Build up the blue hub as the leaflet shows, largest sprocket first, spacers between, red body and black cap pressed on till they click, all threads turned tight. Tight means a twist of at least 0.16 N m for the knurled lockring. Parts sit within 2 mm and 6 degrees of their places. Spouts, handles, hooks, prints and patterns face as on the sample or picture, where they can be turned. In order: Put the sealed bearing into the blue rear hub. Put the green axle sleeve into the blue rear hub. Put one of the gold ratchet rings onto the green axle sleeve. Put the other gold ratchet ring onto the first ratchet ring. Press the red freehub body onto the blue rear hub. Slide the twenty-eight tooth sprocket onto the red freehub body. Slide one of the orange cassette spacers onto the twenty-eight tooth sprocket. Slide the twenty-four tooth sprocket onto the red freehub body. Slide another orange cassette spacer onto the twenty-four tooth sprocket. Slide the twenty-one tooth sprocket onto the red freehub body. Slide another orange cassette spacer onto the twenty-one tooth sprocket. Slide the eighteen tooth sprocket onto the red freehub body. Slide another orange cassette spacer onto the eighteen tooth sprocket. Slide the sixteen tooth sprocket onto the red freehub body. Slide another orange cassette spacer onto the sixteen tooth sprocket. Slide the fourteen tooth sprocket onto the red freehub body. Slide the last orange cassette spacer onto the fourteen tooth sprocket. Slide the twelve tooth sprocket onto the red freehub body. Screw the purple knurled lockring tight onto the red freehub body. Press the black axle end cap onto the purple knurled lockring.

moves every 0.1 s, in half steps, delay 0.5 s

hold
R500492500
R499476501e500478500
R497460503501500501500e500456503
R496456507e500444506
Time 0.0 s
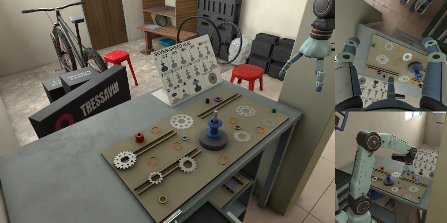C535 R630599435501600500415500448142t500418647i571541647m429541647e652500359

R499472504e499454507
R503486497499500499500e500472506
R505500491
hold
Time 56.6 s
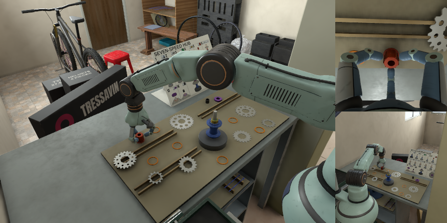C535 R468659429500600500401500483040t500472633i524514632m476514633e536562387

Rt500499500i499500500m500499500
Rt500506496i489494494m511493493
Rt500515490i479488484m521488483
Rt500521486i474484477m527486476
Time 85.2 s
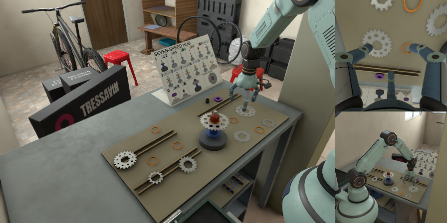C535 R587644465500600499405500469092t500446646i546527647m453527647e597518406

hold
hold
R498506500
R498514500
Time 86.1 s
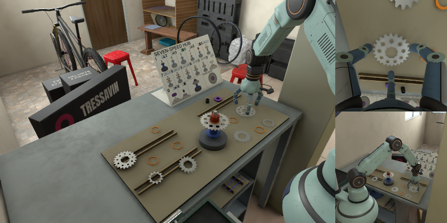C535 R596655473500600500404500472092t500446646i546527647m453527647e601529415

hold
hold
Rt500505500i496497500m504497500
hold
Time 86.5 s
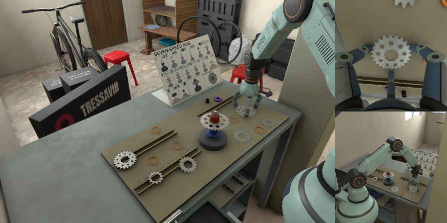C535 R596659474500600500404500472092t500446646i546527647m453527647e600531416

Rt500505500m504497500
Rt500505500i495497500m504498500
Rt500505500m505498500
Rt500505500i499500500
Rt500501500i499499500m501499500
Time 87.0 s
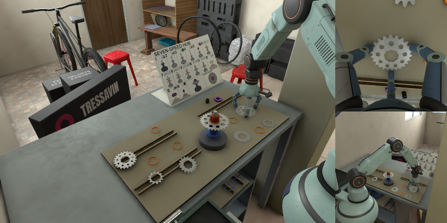C535 R596660474500600500404500472089t500448646i546527646m455526647e600532417

Rt500509499i488493499m512493499
Rt500518497i476486496m522486495
Rt500524495i469482492m530482491
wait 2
R500496500
R500486498
R495466495
R488448489
R470436469
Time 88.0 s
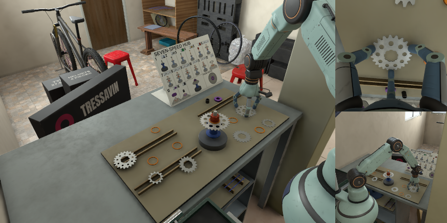C535 R596660474500600500404500472082t500452647i544525646m458525647e600531417

R450434448
R438432439
R436434435498498500500
R438436435
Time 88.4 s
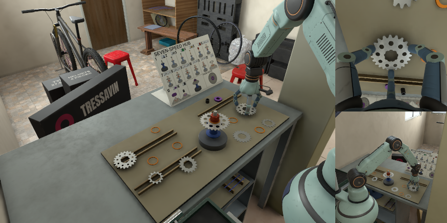C535 R595656473500600500404500473082t500452647i544525646m458524647e600529415

R436436435
R436436435
R434436435
R433442432498498502500
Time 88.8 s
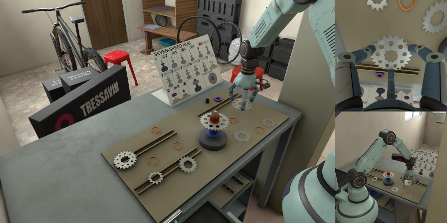C535 R586642464500600501404501473082t500452647i544525647m458524647e596516404

R431450432
R427466429
R426482425
R435504433
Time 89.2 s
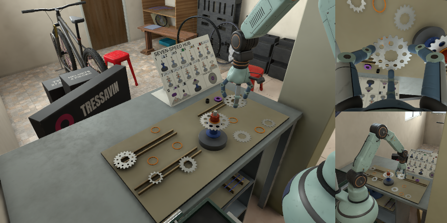C535 R570626448501600501404501472082t500452647i544525647m458524647e592505390

R446522445
R468532470500498502500
R486530489
R498516498
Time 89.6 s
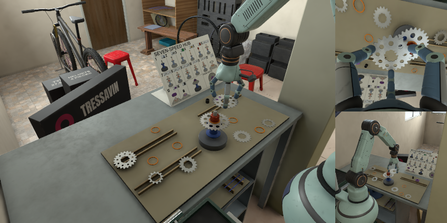C535 R555617433501600500404501471082t500452647i544525647m458524647e589498377

R502506500
hold
hold
hold
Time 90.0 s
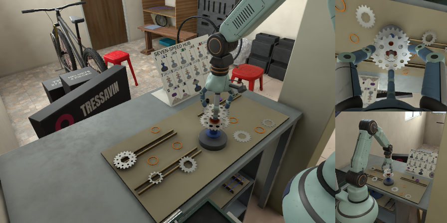C535 R545622423500600500405501470082t500452647i544525647m458524647e584498374

R500502500
R500506500
R500510500
R500512500
R500510500
R500510500
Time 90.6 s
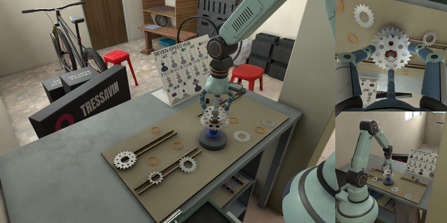C535 R545623423500600500405500470082t500452647i544525647m458524647e583499375

R500510500
R500512500
R500512500
R500510500
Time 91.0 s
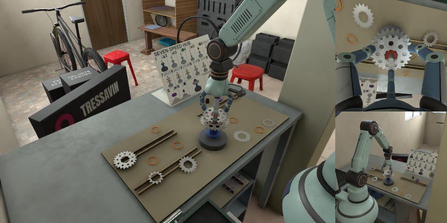C535 R545625423500600500405500470082t500452647i544525647m458524647e583500376

R500510500
R500510500
R500510500
R500510500
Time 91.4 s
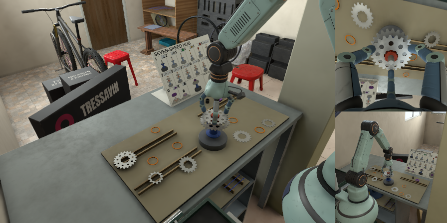C535 R545627423500600500405500470082t500452647i544525647m458524647e582501377

hold
R500502500
hold
hold
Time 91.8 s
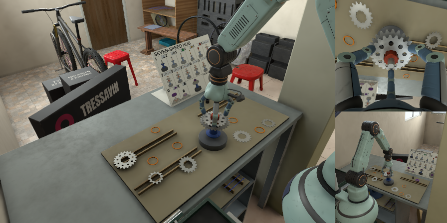C535 R545630423500600500405500470082t500452647i544525647m458524647e581502378

hold
R500500498
Rt500519497i476487495m523486495
Rt500506499i492495499m508495499
Rt500499500i501500500m499501500
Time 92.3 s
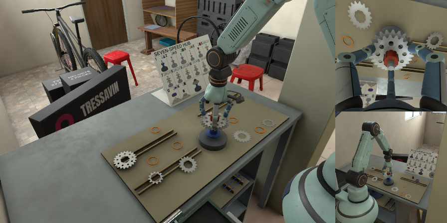C535 R545632423500600500405500470082t500452647i544525647m458524647e580502379

Rt500496500i503501500m497502500
Rt500495500i504502500m496502500
Rt500496500m497502500
hold
Ri499500500
R500498500i499500500
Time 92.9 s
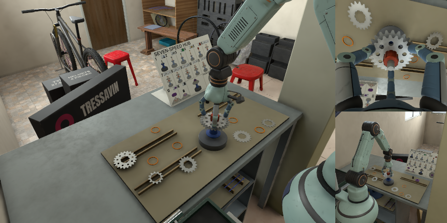C535 R545632423500600500405500470083t500452647i544525646m457525647e580502379

R500488500
R500472500t500506500i495497500m505497500
R498446500t500512496i490494497m510494497
R490428498500502500500t500512495i490494496m510494496
R474440496500516500500t500511491i490494491m510494491
R460466495498528500500t500508492i490494488m510494488
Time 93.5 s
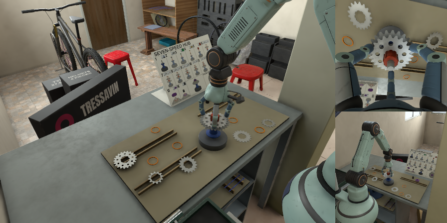C535 R545631423500600500405500470090t500448647i546527647m454527647e580502379

R448486495498534500500t500504495i495497494m504498494
R440496493498538500500t500501498i497498495m503498495
R441500491500538500500
R442504492500536500500t500500499
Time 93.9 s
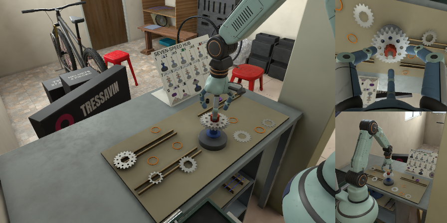C535 R544621423500600500404500471070t500459643i538522644m462522644e584498373

R446508492500536502500t500502497
R450514493500538502500t500502500i497498499m503499499
R450526493500536500500t500504500i494496498m506497498
R452542494500530500500t500501498i500500501m500501500
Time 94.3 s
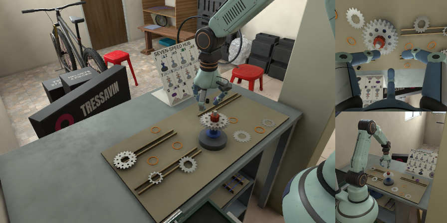C535 R534616422500600500400500495051t500466636i529517634m471517635e580499372

R456568495500524502500t500500498m498501501
R462590496500518502500i503502501
R470604496500514500500
R476606497500514500500
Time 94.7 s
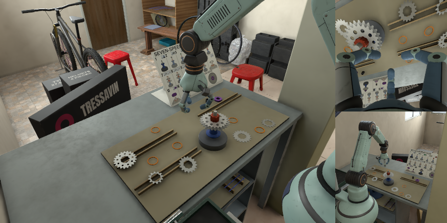C535 R523617420500600500402500520049t500467634i528516632m472516632e574503374

R482598498502512502500
R488586499502508502500
R494562499
R496540499
